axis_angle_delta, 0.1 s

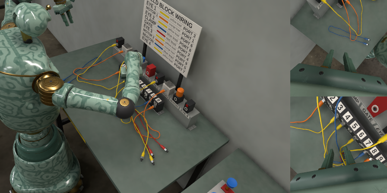R 511 -217 992, 12 22 -97, 89 -46 1, 32. L 411 311 1115, 16 -30 -94, -89 -45 -1, 32. Base. Camera -125 -1019 1937, 49 51 -71, 79 -60 12

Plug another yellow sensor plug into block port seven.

right position: -2.2 -4.1 -0.9; rotation: 0.00 0.02 1.00 22.8
left position: 0.0 0.0 0.0; rotation: 0.98 0.05 0.20 0.1
base: 0.0 0.0 0.0
